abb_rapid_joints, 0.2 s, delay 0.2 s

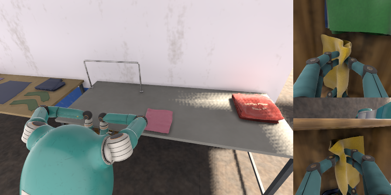R joints 88 23 -76 94 82 -86 -91, 347 55 735, -24 1 -97, -97 0 24, 8, tips 0 -13 144, 12 11 147, -12 14 146. L joints 78 63 -75 119 -97 81 72, 347 187 735, -24 1 -97, 97 1 -24, 7, tips 0 11 144, 12 -14 145, -12 -12 147. Torso joints 416. Base. Camera -334 -500 1683, 80 23 -55, 24 -97 -6
T_ROB_R: MoveAbsJ [88.5,23.2,-76.1,94.5,81.5,-86.1,-91.3], vmax, fine, tool0;
T_ROB_R: g_MoveTo 7.7;
T_ROB_R: Set_thumb [0.0,-12.6,144.3];
T_ROB_R: Set_index [11.5,10.7,146.9];
T_ROB_R: Set_middle [-11.5,13.7,146.0];
T_ROB_L: MoveAbsJ [78.0,63.4,-75.1,118.5,-96.7,81.1,72.4], vmax, fine, tool0;
T_ROB_L: g_MoveTo 7.1;
T_ROB_L: Set_thumb [0.0,10.9,144.2];
T_ROB_L: Set_index [11.5,-14.2,145.4];
T_ROB_L: Set_middle [-11.5,-12.4,147.5];
Set_torso [416.5];
Set_base [0.0,0.0,0.0];

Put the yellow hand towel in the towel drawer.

T_ROB_R: MoveAbsJ [88.7,23.0,-77.4,92.9,77.8,-84.6,-91.9], vmax, fine, tool0;
T_ROB_R: g_MoveTo 0.4;
T_ROB_R: Set_thumb [0.0,-1.8,139.7];
T_ROB_R: Set_index [11.5,-0.1,142.5];
T_ROB_R: Set_middle [-11.5,6.4,143.2];
T_ROB_L: MoveAbsJ [78.5,62.8,-76.6,116.9,-100.6,78.7,72.1], vmax, fine, tool0;
T_ROB_L: g_MoveTo 0.0;
T_ROB_L: Set_thumb [0.0,1.0,140.4];
T_ROB_L: Set_index [11.5,-7.8,143.5];
T_ROB_L: Set_middle [-11.5,-0.3,142.7];
